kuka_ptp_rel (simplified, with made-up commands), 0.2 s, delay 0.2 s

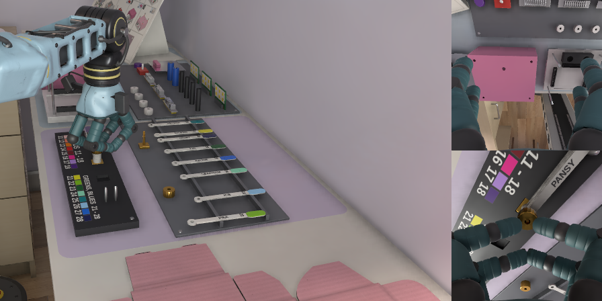R joints 35 61 -53 123 63 -92 16, 378 -238 814, 0 0 -100, 80 60 0, 9, tips 19 -12 109, 19 13 109, -19 5 107, -19 -5 106. L joints 106 51 -95 94 -80 97 -47, 498 247 1023, 0 0 -100, 0 -100 0, 112, tips 19 66 131, 19 -66 131, -19 -66 131, -19 66 131. Torso joints 663. Base. Camera 243 -1046 1216, 38 82 -43, 92 -38 8

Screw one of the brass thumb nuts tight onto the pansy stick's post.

R: PTP_REL {A1 -0.31, A2 0.36, A3 0.11, A4 0.43, A5 0.04, A6 0.23, A7 5.84}
R: GRIP(0.0)
